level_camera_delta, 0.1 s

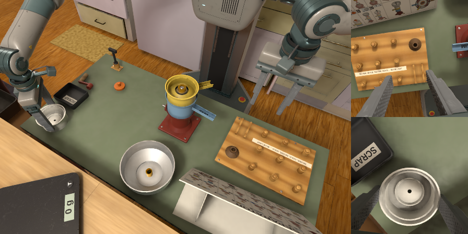R -460 681 486, 0 100 0, 27 0 -96, 105. L 259 469 380, 0 100 0, -87 0 49, 63. Base. Camera 716, 1 82 58, 100 -2 0

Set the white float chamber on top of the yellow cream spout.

R505483500500500500494 L500500500 B500500500
